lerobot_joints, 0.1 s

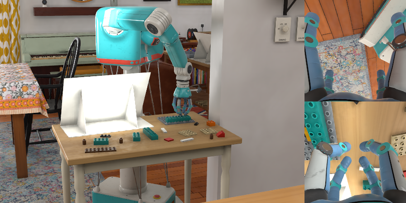R joints 87 44 -124 105 -100 40 -6, 385 -233 813, -1 -1 -100, -6 -100 2, 24, tips 0 -19 123, 19 0 123, 0 18 123, -19 0 123. L joints -39 6 2 48 62 -14 97, -131 349 477, 7 -3 -100, 97 -22 8, 126, tips 0 73 123, 73 0 123, 0 -73 123, -73 0 123. Torso joints 513. Base. Camera 1049 -2120 1339, -39 89 -23, 92 40 0
{"right_j1.pos": 87.0, "right_j2.pos": 44.4, "right_j3.pos": -124.2, "right_j4.pos": 104.9, "right_j5.pos": -100.3, "right_j6.pos": 40.5, "right_j7.pos": -6.3, "right_grip.pos": 19, "right_thumb_x.pos": 0.0, "right_thumb_y.pos": -18.7, "right_thumb_z.pos": 123.0, "right_index_x.pos": 18.7, "right_index_y.pos": 0.0, "right_index_z.pos": 123.0, "right_middle_x.pos": 0.0, "right_middle_y.pos": 18.3, "right_middle_z.pos": 122.9, "right_ring_x.pos": -18.7, "right_ring_y.pos": 0.0, "right_ring_z.pos": 123.4, "left_j1.pos": -38.7, "left_j2.pos": 6.3, "left_j3.pos": 2.4, "left_j4.pos": 47.8, "left_j5.pos": 62.5, "left_j6.pos": -14.1, "left_j7.pos": 97.4, "left_grip.pos": 100, "left_thumb_x.pos": 0.0, "left_thumb_y.pos": 72.7, "left_thumb_z.pos": 123.1, "left_index_x.pos": 72.8, "left_index_y.pos": 0.0, "left_index_z.pos": 123.1, "left_middle_x.pos": 0.0, "left_middle_y.pos": -72.8, "left_middle_z.pos": 123.1, "left_ring_x.pos": -72.8, "left_ring_y.pos": 0.0, "left_ring_z.pos": 123.1, "t1.pos": 513.0, "forward.pos": 0.0, "left.pos": 0.0, "turn_left.pos": 0.0}

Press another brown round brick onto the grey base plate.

{"right_j1.pos": 85.8, "right_j2.pos": 52.5, "right_j3.pos": -125.8, "right_j4.pos": 105.7, "right_j5.pos": -100.2, "right_j6.pos": 38.9, "right_j7.pos": -14.0, "right_grip.pos": 19, "right_thumb_x.pos": 0.0, "right_thumb_y.pos": -18.8, "right_thumb_z.pos": 122.9, "right_index_x.pos": 18.8, "right_index_y.pos": 0.0, "right_index_z.pos": 123.0, "right_middle_x.pos": 0.0, "right_middle_y.pos": 17.8, "right_middle_z.pos": 123.1, "right_ring_x.pos": -18.9, "right_ring_y.pos": 0.0, "right_ring_z.pos": 123.4, "left_j1.pos": -38.7, "left_j2.pos": 6.3, "left_j3.pos": 2.4, "left_j4.pos": 47.8, "left_j5.pos": 62.4, "left_j6.pos": -14.1, "left_j7.pos": 97.5, "left_grip.pos": 100, "left_thumb_x.pos": 0.0, "left_thumb_y.pos": 72.7, "left_thumb_z.pos": 123.1, "left_index_x.pos": 72.8, "left_index_y.pos": 0.0, "left_index_z.pos": 123.1, "left_middle_x.pos": 0.0, "left_middle_y.pos": -72.8, "left_middle_z.pos": 123.1, "left_ring_x.pos": -72.8, "left_ring_y.pos": 0.0, "left_ring_z.pos": 123.1, "t1.pos": 513.0, "forward.pos": 0.0, "left.pos": 0.0, "turn_left.pos": 0.0}
